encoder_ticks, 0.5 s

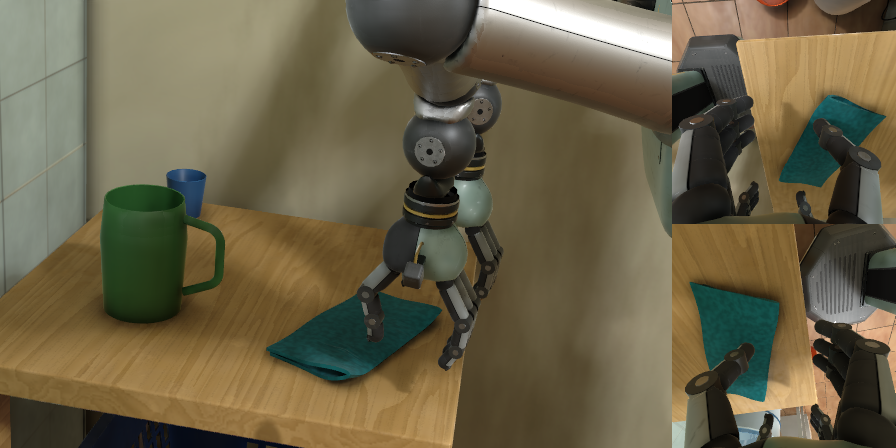R joints 115 13 -121 133 -54 1 32, 339 -52 75, 1 3 -100, -99 14 0, 69, tips 0 -44 145, 23 43 147, 0 42 146, -23 42 147. L joints 107 29 -115 133 -66 -1 4, 361 110 74, 0 -3 -100, 99 -13 1, 69, tips 0 44 145, 23 -43 147, 0 -43 147, -23 -43 147. Torso joints 598. Camera 310 1175 615, 13 -92 -36, -98 -17 9
3359,2198,666,3557,1432,2062,2407,69,0,-44,145,23,43,147,0,42,146,-23,42,147,3262,2378,739,3567,1292,2034,2090,69,0,44,145,23,-43,147,0,-43,147,-23,-43,147,598

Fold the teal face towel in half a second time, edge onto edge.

3395,2237,632,3481,1469,2132,2069,69,0,-45,145,23,43,147,0,43,146,-23,43,147,3264,2388,775,3595,1290,2031,2350,70,0,44,145,23,-43,147,0,-43,147,-23,-43,147,597
